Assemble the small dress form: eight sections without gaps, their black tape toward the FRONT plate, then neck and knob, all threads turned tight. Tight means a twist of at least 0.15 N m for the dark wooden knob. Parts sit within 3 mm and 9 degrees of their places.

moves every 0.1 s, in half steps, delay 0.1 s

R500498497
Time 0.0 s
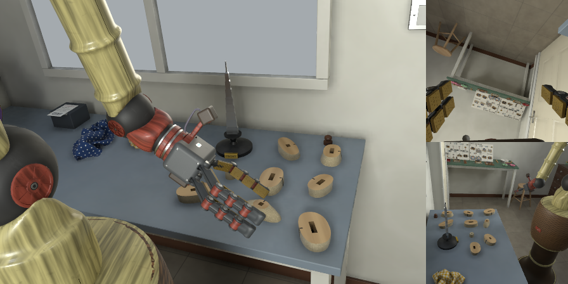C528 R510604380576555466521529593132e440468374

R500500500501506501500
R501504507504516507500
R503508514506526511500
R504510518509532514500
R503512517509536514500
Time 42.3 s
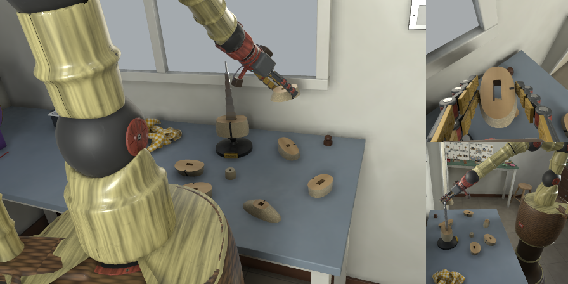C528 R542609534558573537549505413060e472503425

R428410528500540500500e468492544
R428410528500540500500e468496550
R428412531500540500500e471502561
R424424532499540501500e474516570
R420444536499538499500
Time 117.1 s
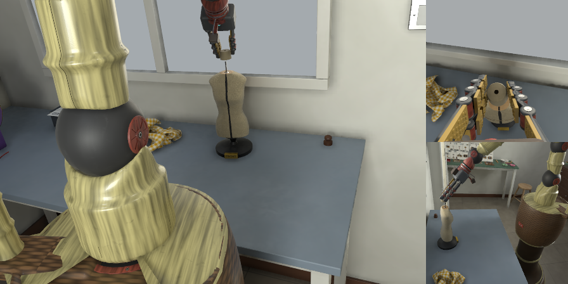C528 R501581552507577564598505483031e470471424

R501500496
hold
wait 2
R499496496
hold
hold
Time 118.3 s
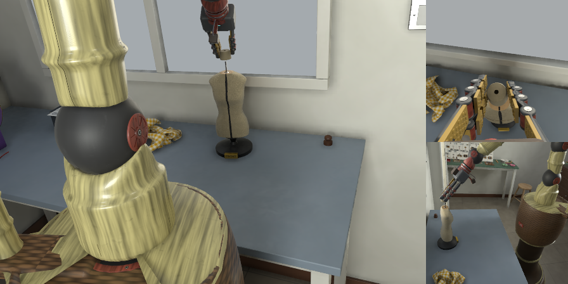C528 R501582551506576564598506483031e470471424

R499506496501500501500
R499510496
R500508497
R500512497
R500516497
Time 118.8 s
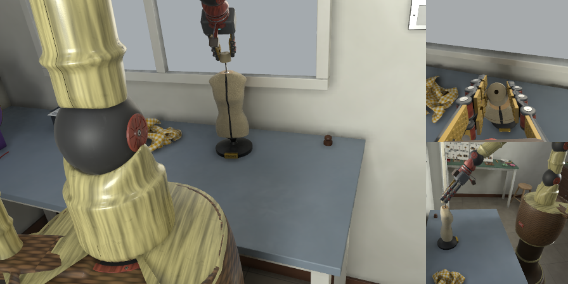C528 R501583551506575565598507483031e470473424

R501498499500500500500
hold
hold
hold
hold
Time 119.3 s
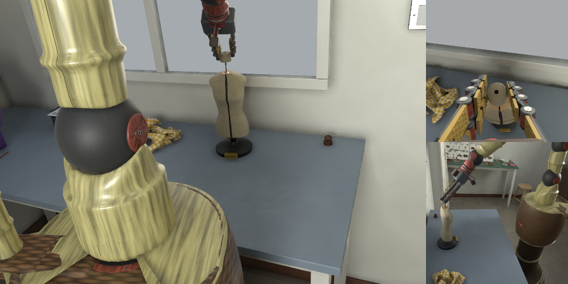C528 R501583552506575565598507483031e470473424

hold
R497498494497500500500
hold
R497496497
R497496497
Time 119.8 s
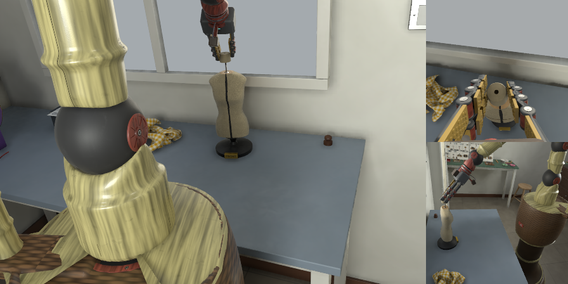C528 R501584551506576564598507483031e470472424

R497496494
hold
R501496493
R504496496
hold
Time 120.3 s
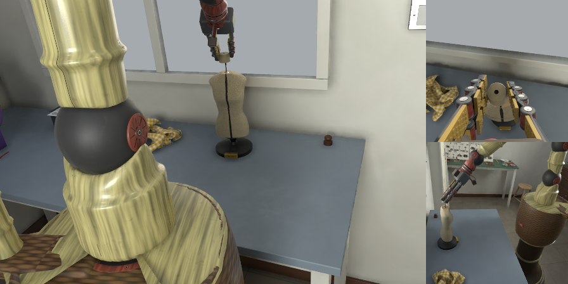C528 R501583550506576564598507483031e470472424

R504498499
hold
R503496500
R500496500
hold
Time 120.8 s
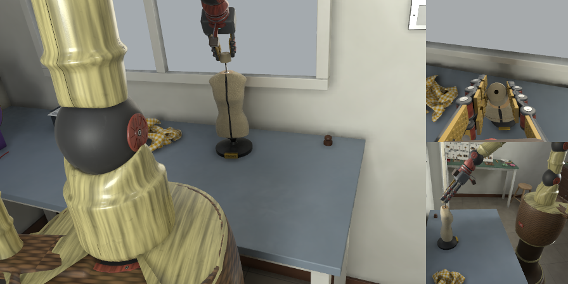C528 R501583551506576564598507483031e470472424

R497498497
R499496496
hold
hold
hold
hold
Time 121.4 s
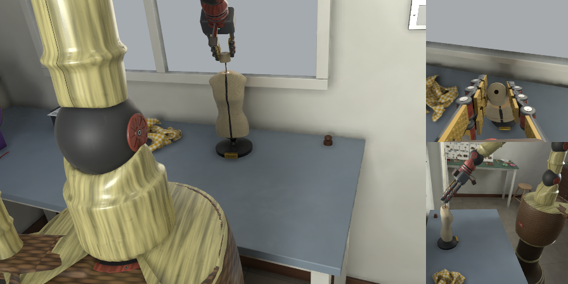C528 R501583551506576564598507483031e470472424

R501502499
R501506499
R501510499
R501512499
R501508499
R500506497
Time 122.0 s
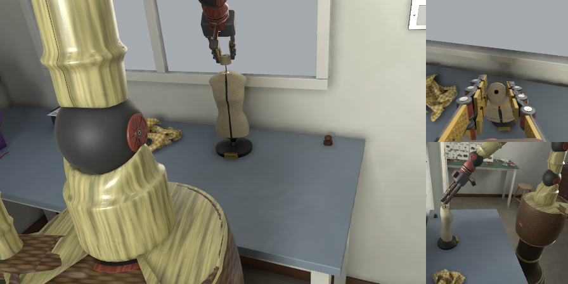C528 R501586551506576564598507483031e470473425

R500508497
R499510499
R499514499
R501496499
R501482499
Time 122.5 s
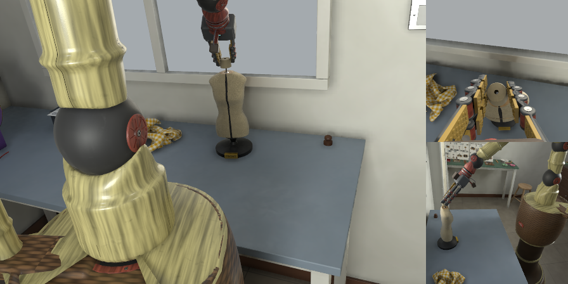C528 R501589551506576564598507483031e470475426

hold
hold
hold
hold
R501498499
R500504497
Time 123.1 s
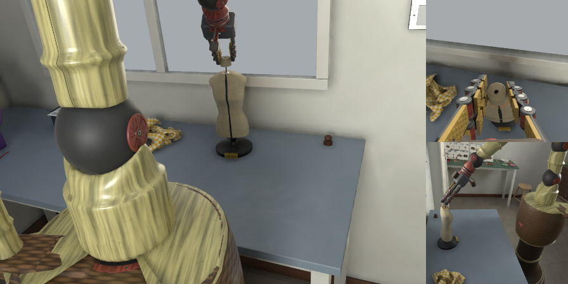C528 R501587551506576564598507483031e470474425

R500508497
R500510497
R501508499
R500508497
R500508497
